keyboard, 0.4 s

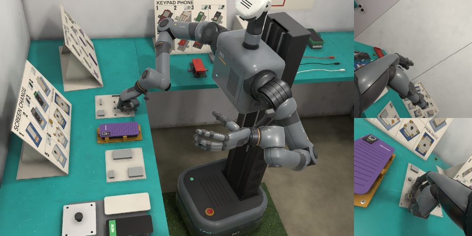R -146 1154 1278, 1 100 -1, -100 1 9, 1, tips 17 33 107, 25 56 109, 6 44 69, -13 41 61. L 155 784 825, -86 -10 50, 50 1 87, 96, tips 17 13 122, 29 -106 124, 6 -107 125, -18 -107 121. Base. Camera 1164, 5 68 73, 100 -7 0

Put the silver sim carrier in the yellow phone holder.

R> d2 r12 s5 e1 x1 thumb -1 -1 1
